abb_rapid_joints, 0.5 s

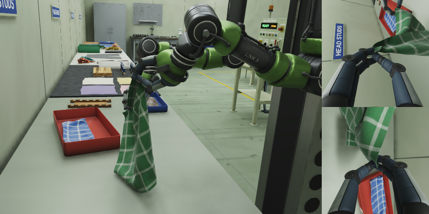R joints 1 -6 105 19 -101 -21, 500 -120 1027, 57 50 -66, 73 8 68, 0, tips 0 -3 146, 12 6 147, -12 5 147. L joints 2 -9 124 25 -96 -48, 502 87 1174, 57 -75 -34, -21 27 -94, 0, tips 0 1 145, 12 -9 147, -12 -2 146. Torso joints 840. Base. Camera 618 836 1316, -22 -93 -29, -97 22 4
T_ROB_R: MoveAbsJ [0.8,-5.8,105.2,19.5,-101.0,-20.7], vmax, fine, tool0;
T_ROB_R: g_MoveTo 0.0;
T_ROB_R: Set_thumb [0.0,-2.9,145.6];
T_ROB_R: Set_index [11.5,5.8,147.1];
T_ROB_R: Set_middle [-11.5,5.4,146.9];
T_ROB_L: MoveAbsJ [2.5,-8.7,123.8,24.5,-96.0,-48.1], vmax, fine, tool0;
T_ROB_L: g_MoveTo 0.0;
T_ROB_L: Set_thumb [0.0,1.3,144.9];
T_ROB_L: Set_index [11.5,-9.2,147.4];
T_ROB_L: Set_middle [-11.5,-2.1,145.6];
Set_torso [839.6];
Set_base [0.0,0.0,0.0];

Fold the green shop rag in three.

T_ROB_R: MoveAbsJ [-2.3,-10.6,115.5,15.1,-97.5,-12.0], vmax, fine, tool0;
T_ROB_R: Set_thumb [0.0,20.3,130.9];
T_ROB_R: Set_index [11.5,-13.0,136.8];
T_ROB_R: Set_middle [-11.5,-13.0,136.8];
T_ROB_L: MoveAbsJ [0.9,-11.6,126.5,17.0,-94.7,-38.7], vmax, fine, tool0;
T_ROB_L: g_MoveTo 0.2;
T_ROB_L: Set_thumb [0.0,-19.4,132.2];
T_ROB_L: Set_index [11.5,11.0,137.8];
T_ROB_L: Set_middle [-11.5,12.2,137.9];
Set_base [0.0,-0.1,0.0];
